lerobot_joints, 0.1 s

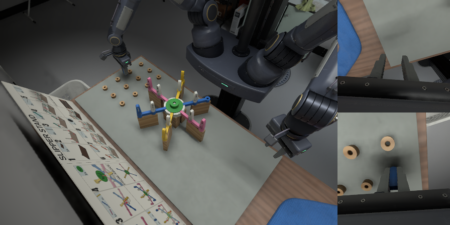R joints 4 44 -37 100 13 32 -33, 422 -410 41, 0 0 -100, -14 -99 0, 12. L joints 15 14 -6 105 -21 56 -34, 395 378 210, 0 0 -100, -40 -92 0, 32. Torso joints 535. Base. Camera 814 332 817, -39 -41 -83, -70 71 -2
{"right_j1.pos": 4.0, "right_j2.pos": 43.9, "right_j3.pos": -36.6, "right_j4.pos": 100.0, "right_j5.pos": 13.0, "right_j6.pos": 32.3, "right_j7.pos": -32.5, "right_grip.pos": 11, "left_j1.pos": 15.3, "left_j2.pos": 13.7, "left_j3.pos": -5.8, "left_j4.pos": 104.6, "left_j5.pos": -20.8, "left_j6.pos": 56.1, "left_j7.pos": -33.7, "left_grip.pos": 29, "t1.pos": 534.5, "forward.pos": 0.0, "left.pos": 0.0, "turn_left.pos": 0.0}

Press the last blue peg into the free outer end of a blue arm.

{"right_j1.pos": 2.6, "right_j2.pos": 42.6, "right_j3.pos": -37.9, "right_j4.pos": 100.3, "right_j5.pos": 12.7, "right_j6.pos": 33.7, "right_j7.pos": -32.2, "right_grip.pos": 0, "left_j1.pos": 15.3, "left_j2.pos": 13.6, "left_j3.pos": -5.8, "left_j4.pos": 104.6, "left_j5.pos": -20.8, "left_j6.pos": 56.1, "left_j7.pos": -33.7, "left_grip.pos": 29, "t1.pos": 534.4, "forward.pos": 0.0, "left.pos": 0.0, "turn_left.pos": 0.0}
